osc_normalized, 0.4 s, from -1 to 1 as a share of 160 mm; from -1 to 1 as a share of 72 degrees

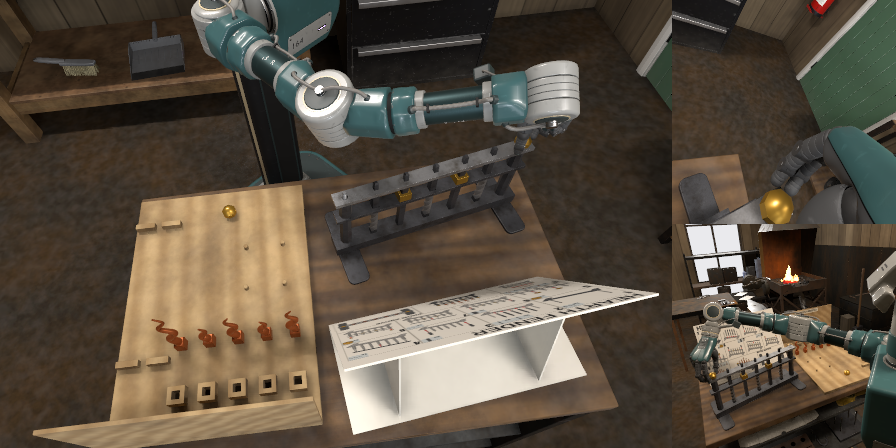R 635 62 193, 0 0 -100, -16 99 0, 34, tips 15 22 124, 24 71 126, 6 72 125, -10 41 66, -22 40 59. Base. Camera 799 -569 823, -39 36 -85, 72 70 -4

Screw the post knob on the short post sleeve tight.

[0.005, -0.002, 0.002, -0.001, -0.002, 0.213, 0.28, 0.000, 0.000, 0.000, 0.000, 0.000, 0.000, 0.000, 0.000, 0.000, 0.000, 0.000, 0.000, 0.006, -0.004, 0.005, 0.000, 0.000, 0.000]
